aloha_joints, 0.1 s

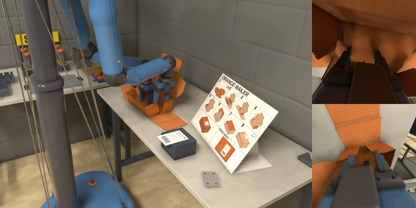R joints -10 0 95 11 -96 101, 417 -116 92, -4 18 -98, -100 1 5, 62. L joints -27 6 74 0 -80 27, 419 41 15, 1 0 -100, 0 -100 0, 70. Torso joints 818. Base. Camera -344 -1199 725, 50 74 -44, 84 -55 3
[-0.473, 0.110, 1.292, -0.001, -1.398, 0.469, 0.74, -0.170, 0.001, 1.652, 0.184, -1.671, 1.770, 0.66, 0.818, 0.000, 0.000, 0.000]

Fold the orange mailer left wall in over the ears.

[-0.469, 0.119, 1.245, 0.003, -1.365, 0.464, 0.74, -0.168, 0.006, 1.602, 0.186, -1.619, 1.758, 0.47, 0.816, 0.000, 0.000, 0.000]
